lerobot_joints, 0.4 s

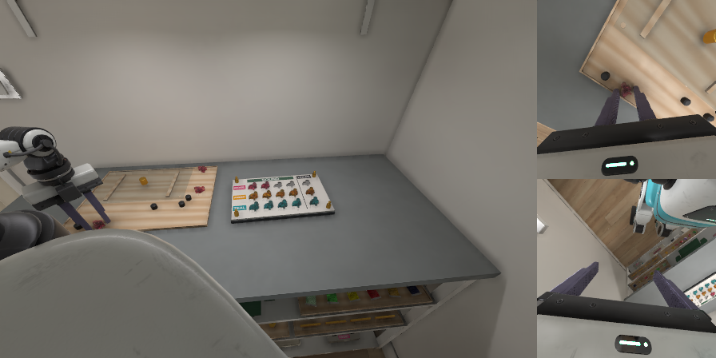R joints -8 136 52 107 -34 103 -130, 293 -231 383, 0 0 -100, 0 100 0, 128. L joints 92 136 -98 98 -92 83 55, 68 668 25, 1 0 -100, 100 4 0, 33. Torso joints 325. Base. Head 43 39. Camera 133 58 485, 57 53 -63, 68 -73 0
{"right_j1.pos": -8.3, "right_j2.pos": 136.2, "right_j3.pos": 51.6, "right_j4.pos": 107.0, "right_j5.pos": -33.6, "right_j6.pos": 102.6, "right_j7.pos": -130.4, "right_grip.pos": 100, "left_j1.pos": 91.9, "left_j2.pos": 135.7, "left_j3.pos": -98.3, "left_j4.pos": 98.1, "left_j5.pos": -92.2, "left_j6.pos": 83.1, "left_j7.pos": 54.8, "left_grip.pos": 26, "t1.pos": 325.2, "forward.pos": 0.0, "left.pos": 0.0, "turn_left.pos": 0.0, "pan.pos": 43.0, "tilt.pos": 39.0}

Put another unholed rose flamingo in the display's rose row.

{"right_j1.pos": -8.3, "right_j2.pos": 136.2, "right_j3.pos": 51.6, "right_j4.pos": 107.0, "right_j5.pos": -33.6, "right_j6.pos": 102.6, "right_j7.pos": -130.4, "right_grip.pos": 100, "left_j1.pos": 91.9, "left_j2.pos": 135.7, "left_j3.pos": -98.3, "left_j4.pos": 98.1, "left_j5.pos": -92.2, "left_j6.pos": 83.0, "left_j7.pos": 54.8, "left_grip.pos": 0, "t1.pos": 325.2, "forward.pos": -0.1, "left.pos": 0.0, "turn_left.pos": 0.0, "pan.pos": 43.0, "tilt.pos": 39.0}
